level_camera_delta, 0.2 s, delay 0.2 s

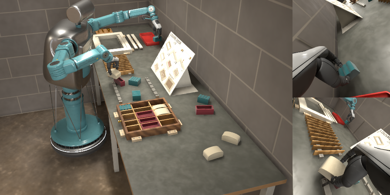R -227 878 1789, -2 99 13, 58 -9 81, 30, tips 15 16 124, 15 76 126, 7 45 63. L 78 882 2428, 0 100 -1, -56 0 83, 16, tips 15 -24 124, 15 -67 125, 6 -44 63. Base. Camera 978, -1 52 86, 100 2 0

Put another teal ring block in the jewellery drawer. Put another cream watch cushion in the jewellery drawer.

R500500499500500500485t500511499i501489499m500500500 L500500499500500500485t500490498i501509498m500500500 B499448528
